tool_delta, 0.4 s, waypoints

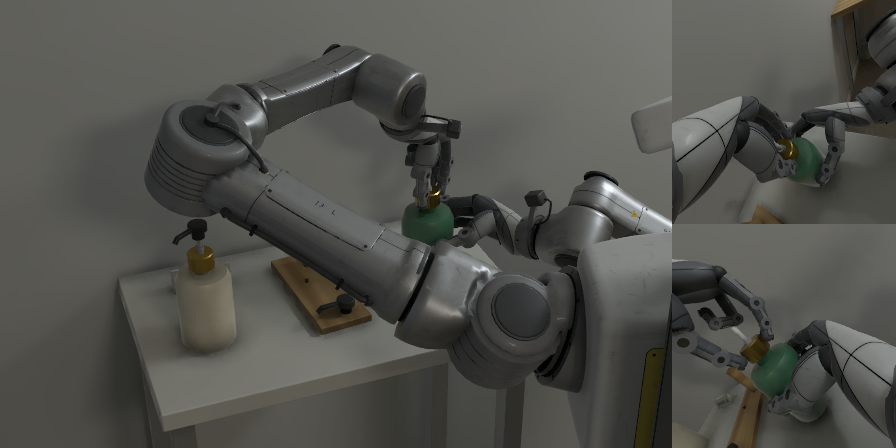R 111 874 1437, -97 26 -3, -3 0 100, 71, tips 11 6 134, 25 93 135, 7 94 135, -11 95 131. L 113 806 1435, 0 100 0, -41 0 -91, 32, tips 15 -26 134, 25 -73 135, 8 -76 136, -11 -47 60. Camera 952, -2 51 86, 100 3 0

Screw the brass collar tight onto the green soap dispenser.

R500500500500500500485t496531496i499484499m500491499r501495500 L500500499500500409512t499507500i500491500m500493499r500501503
